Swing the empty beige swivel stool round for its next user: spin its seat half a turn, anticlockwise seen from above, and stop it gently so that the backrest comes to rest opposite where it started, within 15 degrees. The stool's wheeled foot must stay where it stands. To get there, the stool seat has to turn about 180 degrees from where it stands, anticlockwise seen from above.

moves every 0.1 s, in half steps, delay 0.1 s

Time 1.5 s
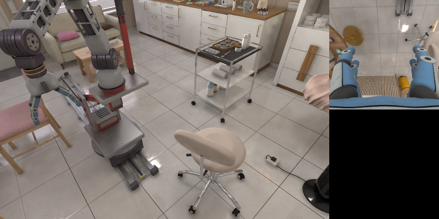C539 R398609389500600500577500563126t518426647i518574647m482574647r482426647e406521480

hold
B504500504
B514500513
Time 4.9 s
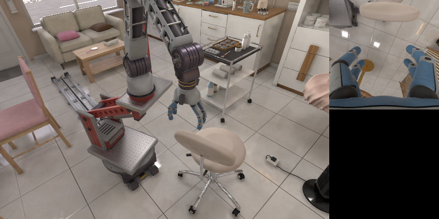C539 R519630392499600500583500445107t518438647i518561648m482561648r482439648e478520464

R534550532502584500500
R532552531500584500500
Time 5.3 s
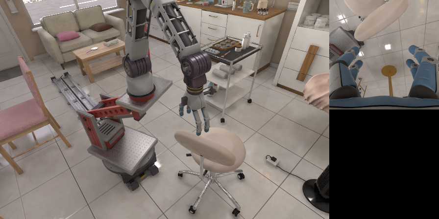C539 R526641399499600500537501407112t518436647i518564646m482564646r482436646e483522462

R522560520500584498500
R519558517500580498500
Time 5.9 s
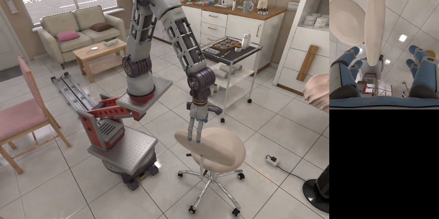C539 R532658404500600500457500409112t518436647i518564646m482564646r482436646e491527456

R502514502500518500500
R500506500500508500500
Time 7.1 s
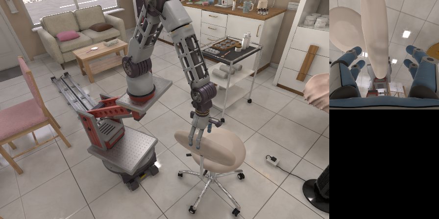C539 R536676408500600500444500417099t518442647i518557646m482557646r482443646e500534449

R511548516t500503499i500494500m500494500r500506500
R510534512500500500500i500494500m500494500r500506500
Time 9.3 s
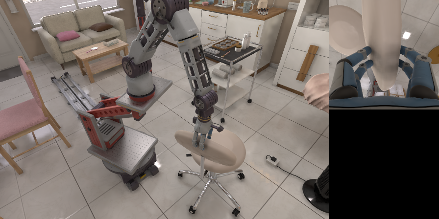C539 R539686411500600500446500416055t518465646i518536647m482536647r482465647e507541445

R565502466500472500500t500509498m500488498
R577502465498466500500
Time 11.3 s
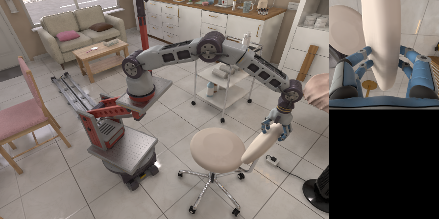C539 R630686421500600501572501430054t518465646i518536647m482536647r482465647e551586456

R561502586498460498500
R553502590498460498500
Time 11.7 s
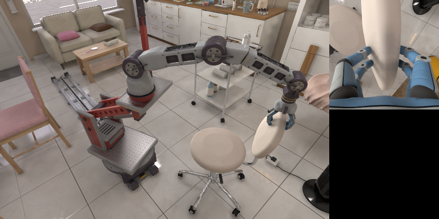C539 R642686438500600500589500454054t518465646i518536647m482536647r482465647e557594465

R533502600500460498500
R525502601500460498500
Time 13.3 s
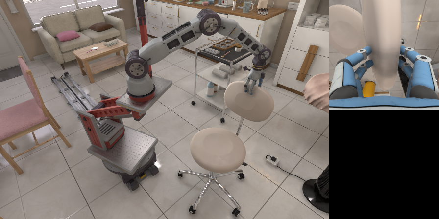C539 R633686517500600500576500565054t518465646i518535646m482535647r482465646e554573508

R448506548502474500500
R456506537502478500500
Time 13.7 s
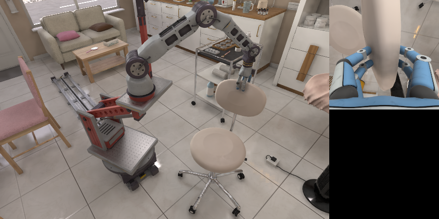C539 R622686528500600500561501579054t518465646i518535646m482535646r482465646e549565514

R484506511502494500500
R491506506502496500500
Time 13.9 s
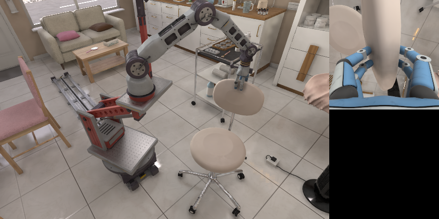C539 R620686530499600500558501582054t518465646i518535646m482535646r482465646e548564515

R496506503
hold
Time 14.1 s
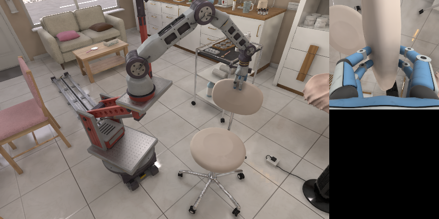C539 R619686530499600500556501583054t518465646i518535646m482535646r482465646e547563515

hold
hold
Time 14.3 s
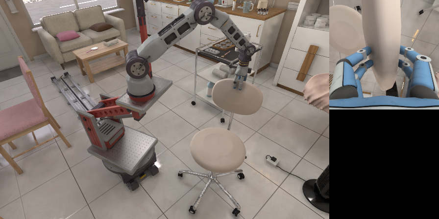C539 R619686530499600500556501583054t518465646i518535646m482535646r482465646e547563516

Rt500504499i500494499m500494499r500507499
R500504500t500499500i500499500m500499500r500501500
R500502500i500501500m500501500r500499500
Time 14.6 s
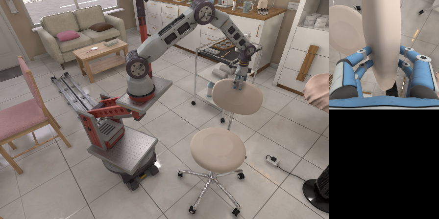C539 R619686531499600500556501583056t518464646i518535646m482535646r482464646e547563516

R500502500
R500498502t500500501i500502500m500502500r500500501
R502494502t500499500i500502500m500502500r500499500
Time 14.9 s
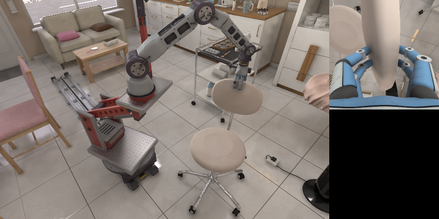C539 R619686531499600500556500583058t518462646i518536646m482536647r482462646e547563516

R505486503t500496500i500506500m500505500r500496500
R505476507t500492499i500509500m500508500r500492499
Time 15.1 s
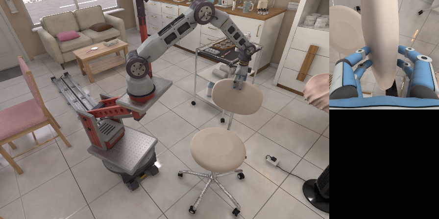C539 R619685531499600500556500583060t518461647i518537646m482537646r482461647e547563516

R508460513t500489500i500511500m500511500r500489500
R511448516t500489500i500512500m500512500r500489500
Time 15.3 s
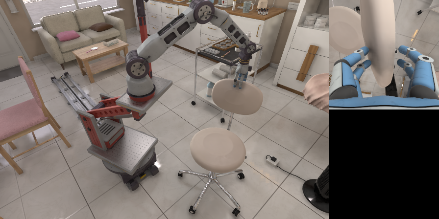C539 R619682532500600500556500583070t518456646i518542647m482542647r482457646e547562516

R511432514t500489500i500512500m500512500r500489500
R508422513t500490500i500512500m500512500r500489500
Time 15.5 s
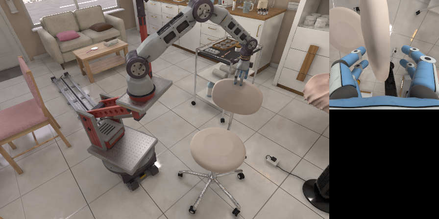C539 R621677534500600500556500583084t518449646i518549647m482549647r482450647e545560516

R503414508t500489500i500512500m500512500r500489500
R501416504t500488500i500512500m500512500r500488500
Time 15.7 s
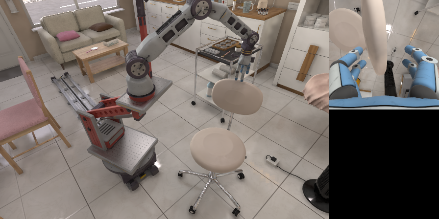C539 R622668535500600500556500583098t518443646i518556647m482556647r482443647e543557516

R500420500t500488500i500512500m500512500r500488500
R500430498t500491501i500511500m500512500r500488500
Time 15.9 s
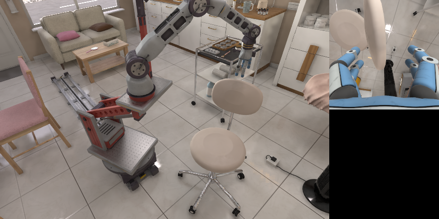C539 R622659535500600501556500583113t518435646i518564647m482563647r482436647e540553516

R500444498t500494501i500508500
R500458500t500496500r500496500
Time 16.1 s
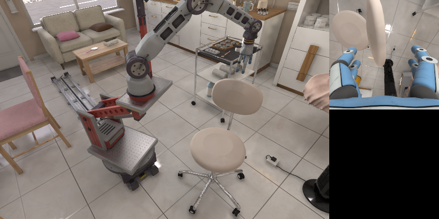C539 R622652535500600501556500583126t518429647i518571647m482572647r482428647e538551515

R500478500m500501500
R500492500
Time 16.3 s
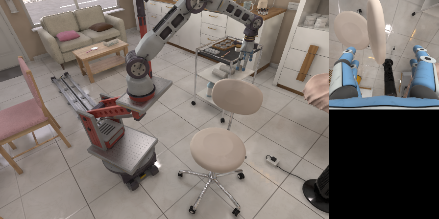C539 R622648535500600501556500583126t518427647i518574647m482574647r482426647e537549515

hold
hold
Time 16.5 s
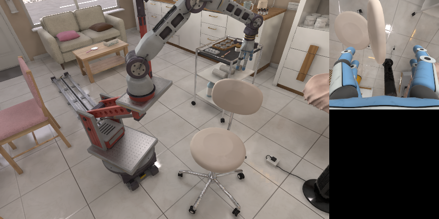C539 R622648535500600500556500583126t518426647i518574647m482574647r482426647e536549515

hold
hold
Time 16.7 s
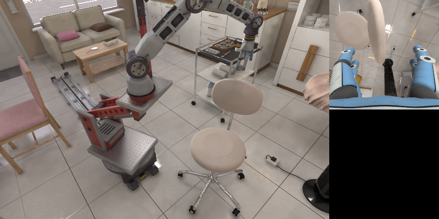C539 R622648535500600500556500583126t518426646i518574647m482574647r482426647e536549515

hold
hold
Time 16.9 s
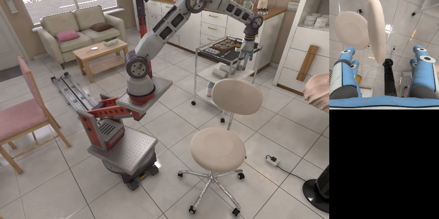C539 R622648535500600500556500583126t518426646i518574647m482574647r482426647e536549515

hold
hold
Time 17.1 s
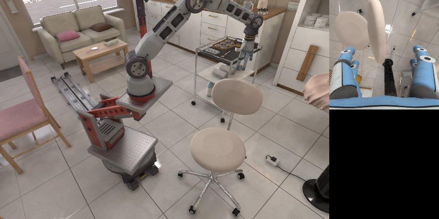C539 R622648535500600500556500583126t518426646i518574647m482574647r482426647e537549515

hold
hold
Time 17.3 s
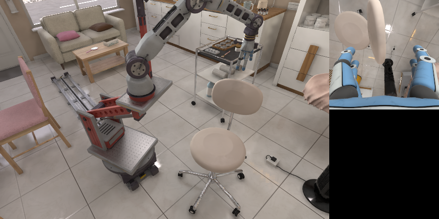C539 R622648535500600500556500583126t518426646i518574647m482574647r482426647e537549515

done
